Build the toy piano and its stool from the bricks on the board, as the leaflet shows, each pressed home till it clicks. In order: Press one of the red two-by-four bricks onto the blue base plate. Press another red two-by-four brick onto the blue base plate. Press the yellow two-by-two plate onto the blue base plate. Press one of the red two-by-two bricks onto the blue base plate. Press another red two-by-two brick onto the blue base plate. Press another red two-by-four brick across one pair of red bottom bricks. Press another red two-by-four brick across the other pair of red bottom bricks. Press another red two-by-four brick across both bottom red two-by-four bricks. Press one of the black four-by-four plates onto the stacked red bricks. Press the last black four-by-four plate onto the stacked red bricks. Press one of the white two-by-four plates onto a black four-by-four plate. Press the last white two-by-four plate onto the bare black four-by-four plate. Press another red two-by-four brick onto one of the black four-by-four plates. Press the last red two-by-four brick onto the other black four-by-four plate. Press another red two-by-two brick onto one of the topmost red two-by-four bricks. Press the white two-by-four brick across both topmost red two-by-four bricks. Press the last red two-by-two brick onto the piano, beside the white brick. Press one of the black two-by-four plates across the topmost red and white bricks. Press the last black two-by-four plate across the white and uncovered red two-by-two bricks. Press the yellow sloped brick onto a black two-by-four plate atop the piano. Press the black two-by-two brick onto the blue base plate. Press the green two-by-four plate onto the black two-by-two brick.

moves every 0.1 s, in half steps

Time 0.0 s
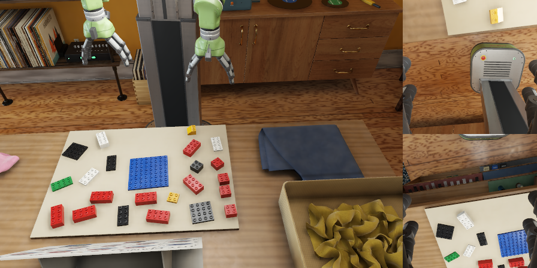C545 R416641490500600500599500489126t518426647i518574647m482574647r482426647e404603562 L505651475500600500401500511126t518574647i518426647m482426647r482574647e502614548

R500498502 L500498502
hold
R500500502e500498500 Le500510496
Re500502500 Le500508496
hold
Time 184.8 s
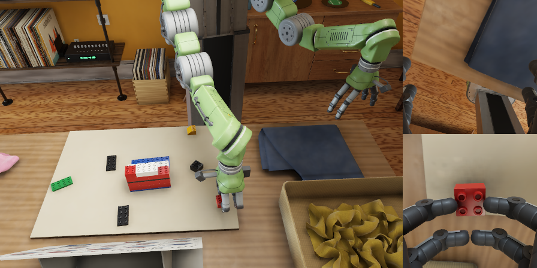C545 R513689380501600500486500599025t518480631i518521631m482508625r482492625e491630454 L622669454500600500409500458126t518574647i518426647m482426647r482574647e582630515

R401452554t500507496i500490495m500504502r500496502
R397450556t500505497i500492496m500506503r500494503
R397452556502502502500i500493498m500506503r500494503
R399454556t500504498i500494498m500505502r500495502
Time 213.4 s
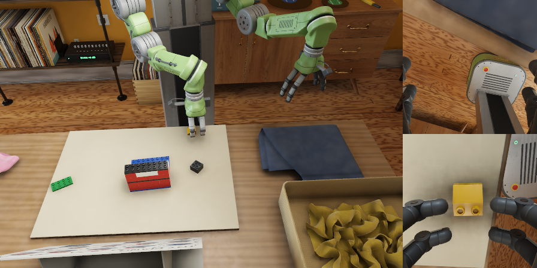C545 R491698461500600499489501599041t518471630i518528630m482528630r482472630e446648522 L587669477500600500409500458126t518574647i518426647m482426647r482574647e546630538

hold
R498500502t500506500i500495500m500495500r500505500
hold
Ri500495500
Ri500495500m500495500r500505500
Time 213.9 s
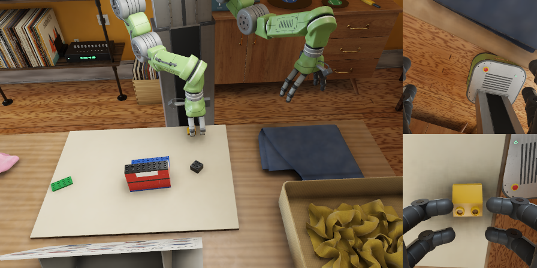C545 R491698461500600499489501599031t518477630i518524630m482524630r482476630e446648523 L587669477500600500409500458126t518574647i518426647m482426647r482574647e546630538

Rt500501500i500495500m500495500r500505500
Rt500502500
Rt500503500i500498500
R498500502t500500499i500498499m500498499r500502499
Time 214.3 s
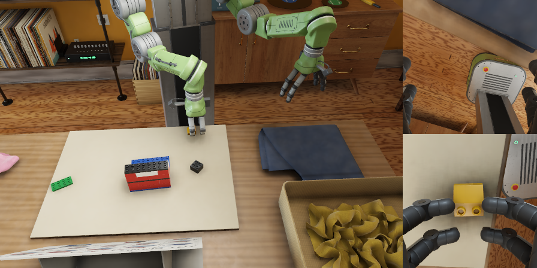C545 R491698461500600499489501599026t518478631i518520631m482519630r482481630e446648523 L587669477500600500409500458126t518574647i518426647m482426647r482574647e546630538

Rt500504498i500492497m500493497r500507497
Rt500507496i500486493m500488494r500512494
Ri500487494
Rt500509497i500487495m500494498r500506498
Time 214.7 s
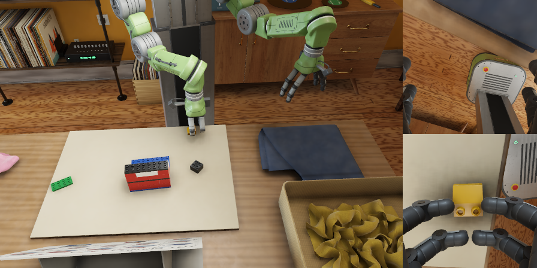C545 R491698461500600499489501599026t518478630i518519630m482508625r482491625e446648523 L587669477500600500409500458126t518574647i518426647m482426647r482574647e546630538

Rt501507498i500490497m500501502r500499502
Rt501505498i500492497m500504503r500496503
Rt500504498i500493497m500506503r500494503
Rt500503499i500495498m500505503r500495503
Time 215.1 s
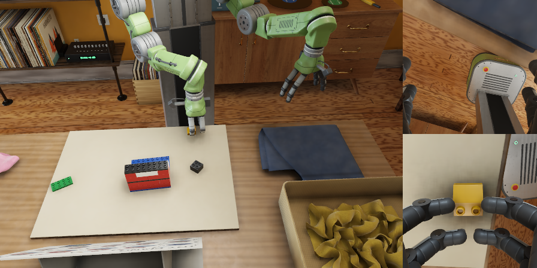C545 R491698461500600499489501599025t518478631i518519631m482512628r482487628e446648523 L587669477500600500409500458126t518574647i518426647m482426647r482574647e546630538

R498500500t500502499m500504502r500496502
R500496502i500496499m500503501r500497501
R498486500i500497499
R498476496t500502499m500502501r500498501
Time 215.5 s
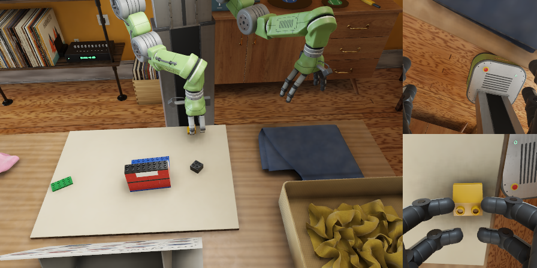C545 R491696461500600499489501599025t519478631i518519631m482516629r482484629e446648522 L587669476500600500409500458126t518574647i518426647m482426647r482574647e546630538

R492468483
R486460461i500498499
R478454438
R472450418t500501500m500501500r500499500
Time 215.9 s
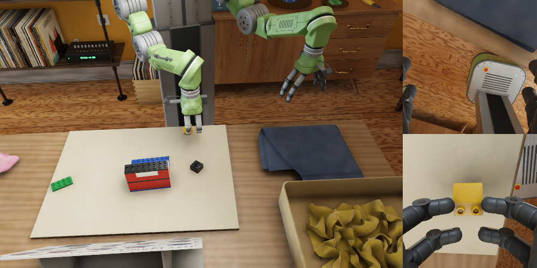C545 R488688451500600500489500599026t519478631i518519631m482516630r482483630e448644517 L587669477500600500409500458126t518574647i518426647m482426647r482574647e546630538

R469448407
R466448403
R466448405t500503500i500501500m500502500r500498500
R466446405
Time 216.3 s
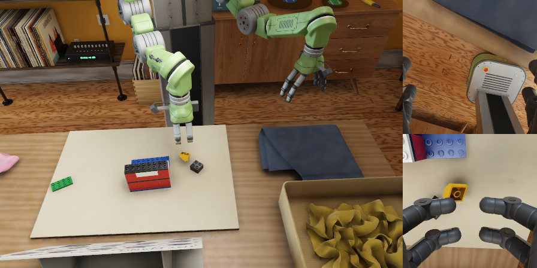C545 R481677430500600500489500599022t519480631i518518630m482518630r482482630e452636501 L587669476500600500409500458126t518574647i518426647m482426647r482574647e546630538

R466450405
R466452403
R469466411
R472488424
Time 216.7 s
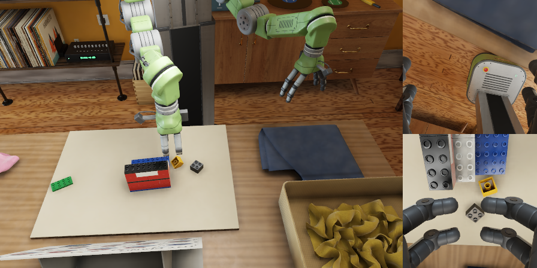C545 R474669410500600501489499599022t519481631i518519631m482519630r482481630e453626483 L587669476500600500409500458126t518574647i518426647m482426647r482574647e546630538

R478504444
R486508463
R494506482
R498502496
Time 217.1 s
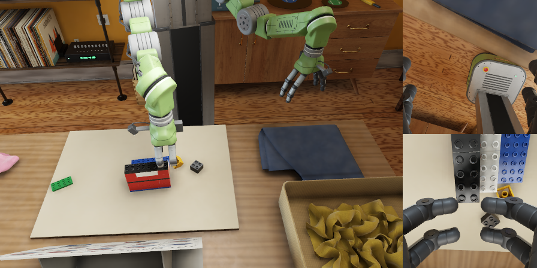C545 R472670402500600500489500599022t519481631i518519631m482519630r482481630e453623476 L587669476500600500409500458126t518574647i518426647m482426647r482574647e546630538

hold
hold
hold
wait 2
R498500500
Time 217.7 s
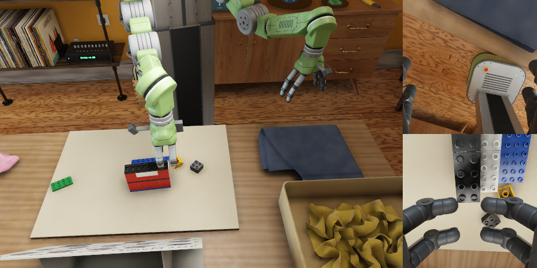C545 R472671402500600500489500599022t519481631i518519631m482519630r482481630e453624476 L587669476500600500409500458126t518574647i518426647m482426647r482574647e546630538

hold
hold
hold
R499500506500506500500t500494500i500506500m500506500r500495500
R501500510500514500500t500492500i500508500m500508500r500492500
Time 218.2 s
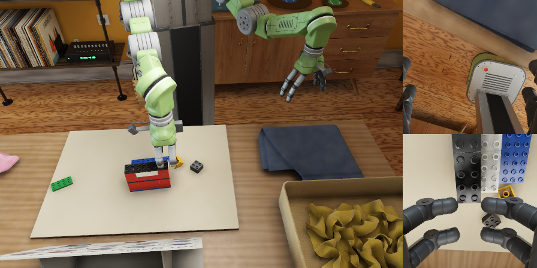C545 R472671402500600500490500600024t519480631i518520631m482520630r482480630e453624476 L587669477500600500409500458126t518574647i518426647m482426647r482574647e546630538

R503500514500526500500
R504498518500540500500
R504500522500556500500
R506500523500570500500
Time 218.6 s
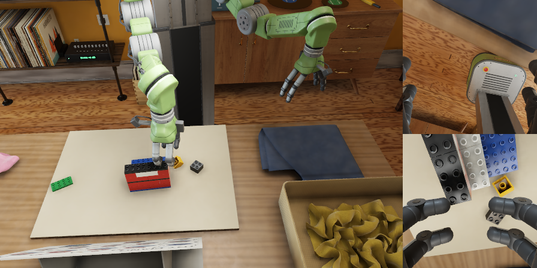C545 R472671406500600499519501598038t519473631i518527631m482527630r482473630e453627479 L587669477500600500409500458126t518574647i518426647m482426647r482574647e546630538

R506502523500574500500
R506502523502576500500
R504500522502576500500
R504500522500574500500
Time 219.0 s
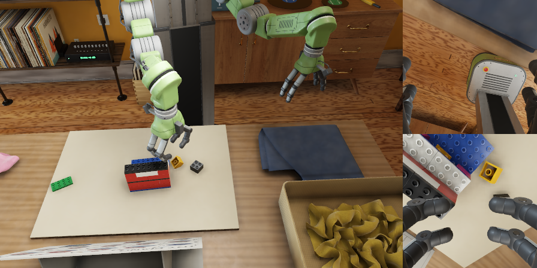C545 R474671410500600500569501573038t519473631i518527631m482527630r482473630e454630482 L587669477500600500409500458126t518574647i518426647m482426647r482574647e546630538

R506502521500574500500
R506504520500576500500
R504510520500576500500e499512510
R504516520500574498500e499512514
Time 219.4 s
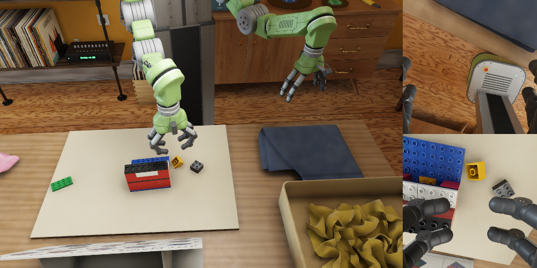C545 R475673414499600499597501525038t519473631i518527631m482527630r482473630e454634485 L587669477500600500409500458126t518574647i518426647m482426647r482574647e546630538

R504524520500574498500
R504532522500576500500
R504534522500576500500
R506536521500576500500
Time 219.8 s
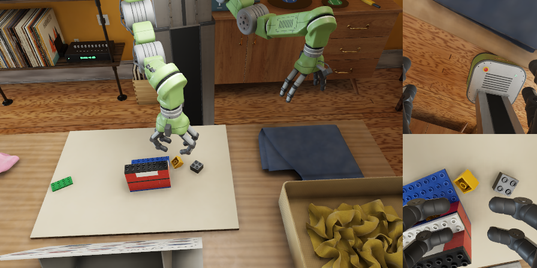C545 R476679418499600499595500470038t519473631i518527631m482527630r482473630e454640489 L587669477500600500409500458126t518574647i518426647m482426647r482574647e546630538

R506536523500574500500
R506536523500574500500
R504532524500564498500
R504526520500550498500
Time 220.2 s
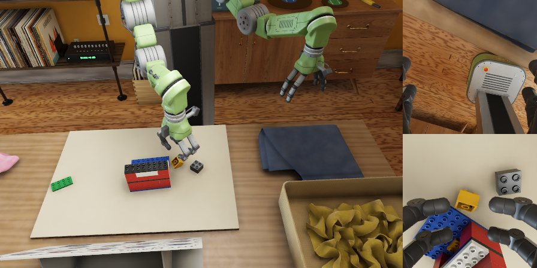C545 R478687423499600500567500426038t519473631i518527631m482527630r482473630e453646493 L587669477500600500409500458126t518574647i518426647m482426647r482574647e546630538

R504518516500534500500
R501510510500522500500
R501504506
R500500502500504500500
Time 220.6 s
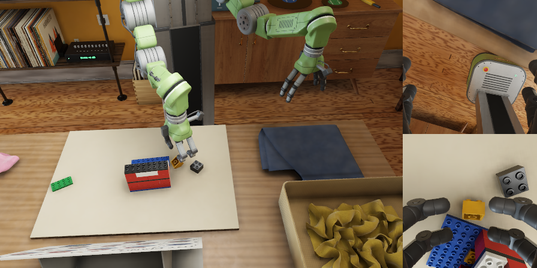C545 R479690425499600500553500415038t519473631i518527631m482527630r482473630e453647495 L587669477500600500409500458126t518574647i518426647m482426647r482574647e546630538

hold
R498498502
R498498502500498500500t500499500i500501500m500501500r500499500
R496496502502492498500
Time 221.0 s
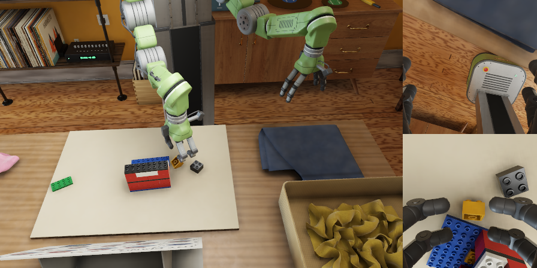C545 R479690425499600500553501415039t519473631i518527631m482527630r482472630e453647495 L587669477500600500409500458126t518574647i518426647m482426647r482574647e546630538

R496494500502484496500
R494492499505472491500
R494488497509456489500
R493482495515438486500
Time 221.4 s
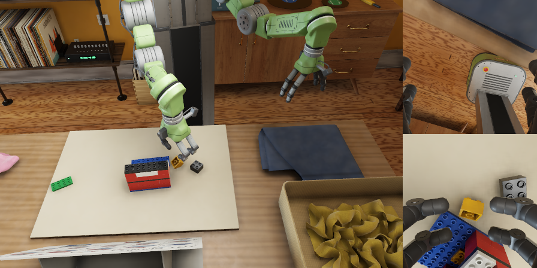C545 R478688424505600506573500432040t519472631i518528631m482528630r482472630e452646493 L587669477500600500409500458126t518574647i518426647m482426647r482574647e546630538

R491478495519426486500
R491476493521420488500
R493478495523418492500
R495478494524418496500
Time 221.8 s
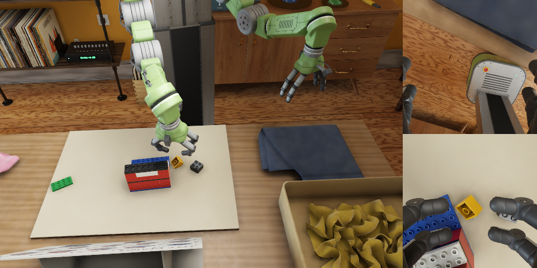C545 R476683423503597526599501484040t519472631i518528631m482528630r482472630e453634483 L587669476500600500409500458126t518574647i518426647m482426647r482574647e546630538

R498478496524418498500
R498478498524418502500
R498478500525418506500
R498478500523420510500
